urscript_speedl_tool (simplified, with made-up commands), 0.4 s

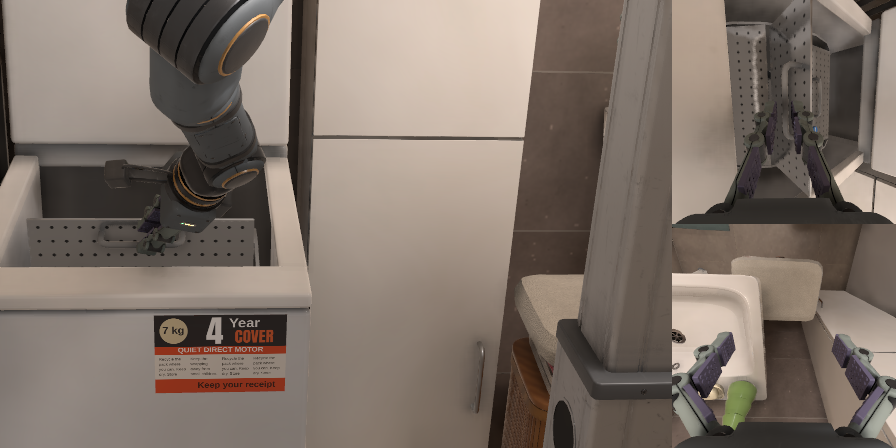R 475 393 1504, 0 100 0, -99 0 -10, 106. L -198 556 1233, -45 69 56, -7 -66 75, 17. Camera 1408, 2 40 92, 100 -4 0

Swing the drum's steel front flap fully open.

right: speedl(in_tool([0.000, 0.000, 0.000, 0.00, 0.00, 0.00]), a=5)
right: rq_move(0)
left: speedl(in_tool([-0.056, 0.012, -0.152, -0.07, 0.00, -0.02]), a=5)
left: rq_move(74)
